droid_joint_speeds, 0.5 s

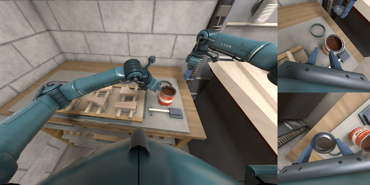R joints 97 38 -99 60 -83 89 -31, 592 -312 146, 0 0 -100, -80 60 0, 79. L joints 69 18 -72 106 -129 69 34, 477 -91 151, 42 -53 -74, -77 -64 1, 36. Torso joints 355. Base. Head 0 46. Camera 110 0 484, 69 0 -72, 0 -100 0

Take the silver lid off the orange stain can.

[0.00, 0.00, 0.00, 0.00, 0.00, 0.00, 0.00, 0.37, 0.21, -0.51, -0.02, -0.44, 0.20, 1.02, 1.26, 0.67, 0.000, 0.000, 0.000, 0.000, 0.00, 0.00]
